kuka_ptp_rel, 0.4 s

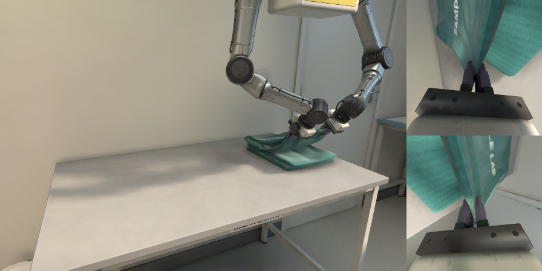R joints -13 30 -99 88 -60 -78 31, -18 -135 135, 66 3 -75, 75 3 66, 9. L joints -1 15 -120 82 -42 -95 40, -27 66 135, 66 2 -75, -75 -3 -66, 9. Torso joints 719. Base. Camera -825 845 449, 87 -40 -28, -42 -91 0

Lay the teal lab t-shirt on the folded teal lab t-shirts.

R: PTP_REL {A1 -2.26, A2 -5.36, A3 -0.86, A4 -13.97, A5 -7.79, A6 -2.11, A7 9.64}
R: GRIP(5.1)
L: PTP_REL {A1 -4.51, A2 -4.77, A3 -0.63, A4 -14.46, A5 -4.76, A6 0.17, A7 6.76}
L: GRIP(6.6)
